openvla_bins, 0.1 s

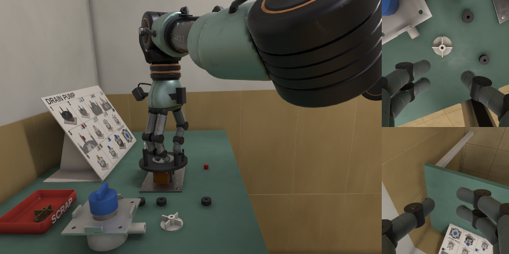R 352 -227 1006, -34 73 59, 5 65 -76, 24, tips 0 -21 145, 12 20 146, -12 20 146. L -45 49 535, 3 97 24, 53 -22 82, 34, tips 0 26 145, 12 -25 147, -12 -25 147. Base. Camera 349, -3 -97 -24

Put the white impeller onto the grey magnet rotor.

128 128 128 128 128 128 48 128 128 128 128 128 128 128 128 128 128 132 129 128 128 128 69 128 128 128 128 128 128 128 128 128 128 128 128
